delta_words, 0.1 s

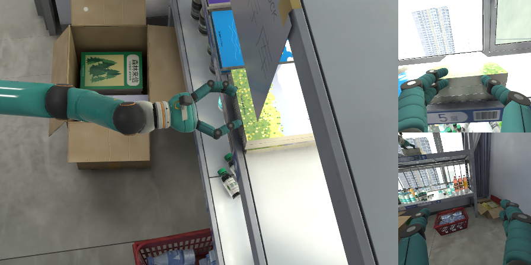R -633 1604 135, 100 7 -2, -3 8 -100, 126, tips 0 -75 146, 12 74 147, -12 74 147. L 168 1220 658, 98 5 18, 17 16 -97, 60, tips 0 39 145, 12 -38 147, -12 -38 146. Base. Camera 2372, 7 90 44, 100 -8 0

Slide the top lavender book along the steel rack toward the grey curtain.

R right 0 L left 9 near 2 tipaway 0 close 1t500500500i500499500m500500500 B500500500
